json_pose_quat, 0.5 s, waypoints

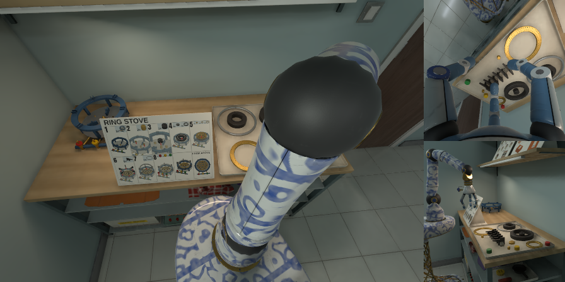R 212 -307 1054, 5 3 -100, 99 -11 5, 62, tips 0 -46 147, 30 18 147, -30 18 147. Base. Camera 7 117 1545, 55 -28 -79, -46 -89 0
{"arm": {"position": [0.212, -0.307, 1.054], "rotation": [0.007, 0.744, 0.668, 0.027], "gripper": 0.062, "thumb": [0.000, -0.046, 0.147], "index": [0.030, 0.018, 0.147], "middle": [-0.030, 0.018, 0.147]}, "base": [0.000, 0.000, 0.000]}

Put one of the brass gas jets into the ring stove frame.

{"arm": {"position": [0.226, -0.321, 1.007], "rotation": [-0.002, 0.926, 0.376, 0.038], "gripper": 0.029, "thumb": [0.000, -0.023, 0.147], "index": [0.018, 0.011, 0.147], "middle": [-0.018, 0.011, 0.147]}}
